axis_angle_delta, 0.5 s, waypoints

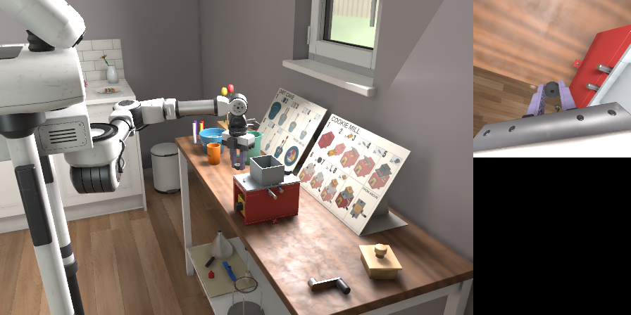R 724 246 128, 0 0 -100, 53 -85 0, 26. Base. Camera 221 -988 716, 34 86 -39, 93 -38 -1

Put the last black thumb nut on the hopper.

position: -2.0 -7.9 9.7; rotation: -0.01 0.01 1.00 32.1; gripper: 0.0
base: 0.0 0.0 0.0
